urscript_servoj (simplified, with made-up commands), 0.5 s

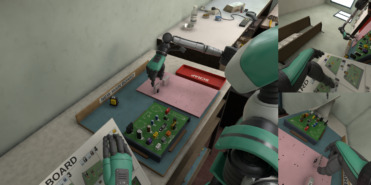R joints 87 42 -60 74 107 -85 -61, 592 -171 97, -2 4 -100, 0 100 4, 40, tips 15 9 125, 15 85 125, 7 43 74, -10 40 66, -21 38 59. L joints 102 132 -90 129 0 45 65, 396 362 220, 74 -33 -59, -27 65 -71, 96, tips 15 12 123, 21 -106 124, 4 -106 125, -13 -107 122, -28 -104 102. Torso joints 150. Base. Camera 106 604 765, 48 -61 -63, -80 -60 -3
right: servoj([1.5220, 0.7392, -1.0459, 1.2890, 1.8734, -1.4895, -1.0600])
right: rq_move(148)
right: set_thumb([0.015, 0.009, 0.125])
right: set_index([0.015, 0.085, 0.125])
right: set_middle([0.007, 0.043, 0.074])
right: set_ring([-0.010, 0.040, 0.066])
right: set_little([-0.021, 0.038, 0.059])
left: servoj([1.7730, 2.3062, -1.5764, 2.2495, -0.0037, 0.7775, 1.1275])
left: rq_move(0)
left: set_thumb([0.015, 0.012, 0.123])
left: set_index([0.021, -0.106, 0.124])
left: set_middle([0.004, -0.106, 0.125])
left: set_ring([-0.013, -0.107, 0.122])
left: set_little([-0.028, -0.104, 0.102])
set_torso([0.150])
set_base([0.000, 0.000, 0.0000])

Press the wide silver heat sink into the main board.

right: servoj([1.5112, 0.7447, -1.0448, 1.2921, 1.8653, -1.4744, -1.0757])
right: set_thumb([0.015, 0.008, 0.125])
right: set_middle([0.007, 0.043, 0.073])
right: set_little([-0.021, 0.039, 0.059])
